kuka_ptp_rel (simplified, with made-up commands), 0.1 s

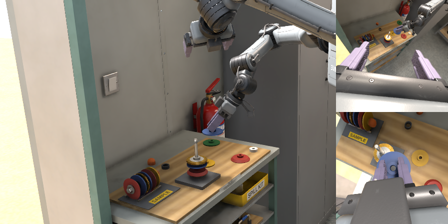R joints 50 78 -71 132 -52 -52 136, 442 -347 221, 62 -13 -78, -21 -98 0, 27. L joints 110 46 -80 85 -64 51 -110, 537 118 613, -3 -84 -54, -100 -2 9, 94. Torso joints 758. Base. Camera 773 1344 835, -9 -95 -30, -99 12 -7

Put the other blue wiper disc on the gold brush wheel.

R: PTP_REL {A1 1.24, A2 -2.87, A3 0.39, A4 -3.01, A5 -1.55, A6 0.86, A7 -0.34}
R: GRIP(0.0)
L: PTP_REL {A1 0.06, A2 -0.01, A3 0.02, A4 0.00, A5 -0.05, A6 0.04, A7 0.05}
SET_torso({t1 -0.9})
